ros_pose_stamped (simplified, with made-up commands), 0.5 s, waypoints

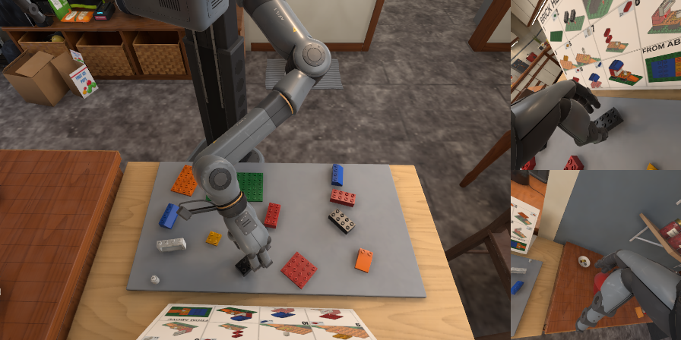R 526 43 476, 0 0 -100, 100 0 0, 96, tips 17 -13 122, 29 106 123, 6 107 125, -18 107 121. L 563 500 68, -1 1 -100, -37 -93 -1, 41, tips 17 -18 124, 26 -76 125, 6 -76 124, -13 -40 67. Base. Camera 768 633 743, -51 -27 -81, -45 89 -2
right_pose: {position: {x: 0.5255, y: 0.0425, z: 0.4764}, orientation: {x: -0.707, y: -0.707, z: 0.000, w: 0.000}}
right_gripper: {position: 0.0960}
right_thumb: {thumb_x: 0.0168, thumb_y: -0.0127, thumb_z: 0.1219}
right_index: {index_x: 0.0291, index_y: 0.1060, index_z: 0.1235}
right_middle: {middle_x: 0.0056, middle_y: 0.1070, middle_z: 0.1246}
right_ring: {ring_x: -0.0180, ring_y: 0.1068, ring_z: 0.1211}
left_pose: {position: {x: 0.5630, y: 0.4996, z: 0.0681}, orientation: {x: -0.982, y: 0.188, z: 0.004, w: 0.005}}
left_gripper: {position: 0.0412}
left_thumb: {thumb_x: 0.0170, thumb_y: -0.0180, thumb_z: 0.1238}
left_index: {index_x: 0.0262, index_y: -0.0758, index_z: 0.1247}
left_middle: {middle_x: 0.0056, middle_y: -0.0757, middle_z: 0.1242}
left_ring: {ring_x: -0.0131, ring_y: -0.0404, ring_z: 0.0666}
base: {forward: 0.0000, left: 0.0000, turn_left: 0.000}

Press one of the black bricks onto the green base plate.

right_pose: {position: {x: 0.5254, y: 0.0426, z: 0.4766}, orientation: {x: -0.707, y: -0.707, z: 0.000, w: 0.000}}
left_pose: {position: {x: 0.5631, y: 0.4998, z: 0.0658}, orientation: {x: -0.982, y: 0.188, z: 0.003, w: 0.006}}
left_thumb: {thumb_x: 0.0170, thumb_y: -0.0176, thumb_z: 0.1238}
left_index: {index_x: 0.0261, index_y: -0.0759, index_z: 0.1247}
left_middle: {middle_x: 0.0056, middle_y: -0.0748, middle_z: 0.1246}
left_ring: {ring_x: -0.0129, ring_y: -0.0405, ring_z: 0.0670}
base: {forward: 0.0000, left: 0.0000, turn_left: 0.001}
